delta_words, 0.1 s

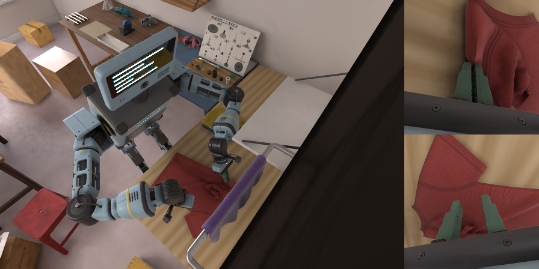R -101 969 310, 20 98 6, -96 18 23, 30. L 83 1052 471, 21 88 -42, -59 -23 -78, 4. Base. Camera 1854, -3 81 58, 100 4 0

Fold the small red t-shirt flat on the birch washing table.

R right 35 down 7 away 34 ccw 7 tipright 5 L right 2 down 1 tipnear 4 tipleft 3 open 1 B500500500
